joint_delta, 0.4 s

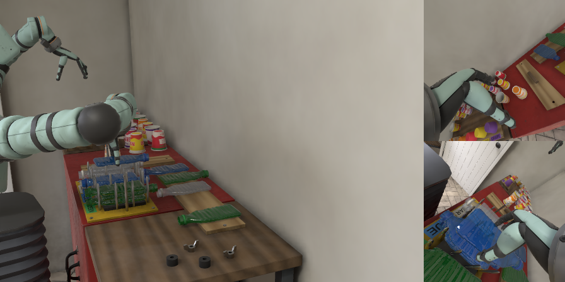R joints 90 81 -71 126 -84 59 146, 401 -135 121, 0 0 -100, 19 98 0, 46, tips 13 0 105, 13 79 106, 6 38 53. L joints 116 92 -56 120 141 -118 98, 398 249 341, 0 0 -100, -100 0 0, 81, tips 13 10 103, 18 -89 104, 3 -90 105. Torso joints 223. Base. Camera -54 -1397 506, 52 82 -25, 84 -54 -2

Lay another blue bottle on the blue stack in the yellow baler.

R473497487506479472504485t500507501i500493501m500500500 B500500500
